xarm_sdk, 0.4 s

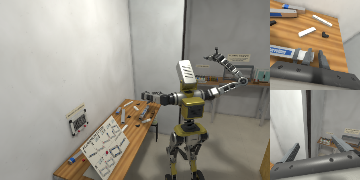R 356 -364 679, 99 -9 -7, -7 -96 26, 110. L 565 292 86, 39 65 -65, 87 -50 1, 24. Base. Camera -1280 619 1061, 92 -8 -39, -12 -99 -6
right.set_servo_cartesian([356.0, -363.5, 678.8, 105.0, -74.3, 70.4])
right.set_gripper_position(850)
left.set_servo_cartesian([565.0, 292.2, 86.2, 178.8, -49.3, 60.8])
left.set_gripper_position(182)
base.move(0.0, 0.0, 0.0)

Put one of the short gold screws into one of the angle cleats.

right.set_servo_cartesian([355.8, -363.3, 678.8, 104.9, -74.3, 70.5])
left.set_servo_cartesian([530.1, 290.8, 93.4, 188.9, -41.5, 35.9])
